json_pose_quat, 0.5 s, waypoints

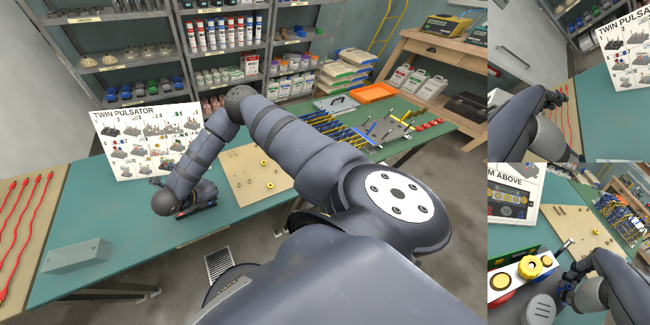R 422 -119 43, 4 -6 -100, 24 -97 7, 0, tips 14 40 124, 24 54 126, 6 56 123, -10 43 56, -22 42 51. L 571 265 349, 0 0 -100, -100 0 0, 96, tips 15 12 123, 21 -106 124, 4 -106 125, -13 -107 122, -28 -104 102. Base. Head -39 51. Camera 106 -47 616, 49 -40 -78, -63 -78 0
{"right": {"position": [0.422, -0.119, 0.043], "rotation": [0.035, 0.992, 0.122, 0.017], "gripper": 0.000, "thumb": [0.014, 0.040, 0.124], "index": [0.024, 0.054, 0.126], "middle": [0.006, 0.056, 0.123], "ring": [-0.010, 0.043, 0.056], "little": [-0.022, 0.042, 0.051]}, "left": {"position": [0.571, 0.265, 0.349], "rotation": [0.001, -0.707, 0.707, -0.001], "gripper": 0.096, "thumb": [0.015, 0.012, 0.123], "index": [0.021, -0.106, 0.124], "middle": [0.004, -0.106, 0.125], "ring": [-0.013, -0.107, 0.122], "little": [-0.028, -0.104, 0.102]}, "base": [0.000, 0.000, 0.000], "head": [-0.678, 0.890]}

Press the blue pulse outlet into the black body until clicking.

{"right": {"position": [0.422, -0.119, 0.047], "rotation": [0.029, 0.992, 0.122, 0.013], "thumb": [0.015, 0.051, 0.122], "index": [0.022, 0.049, 0.124], "middle": [0.006, 0.053, 0.124], "ring": [-0.010, 0.043, 0.057], "little": [-0.021, 0.041, 0.052]}, "left": {"position": [0.574, 0.265, 0.348], "rotation": [0.000, -0.707, 0.707, 0.000]}, "base": [0.000, 0.000, 0.001], "head": [-0.675, 0.889]}
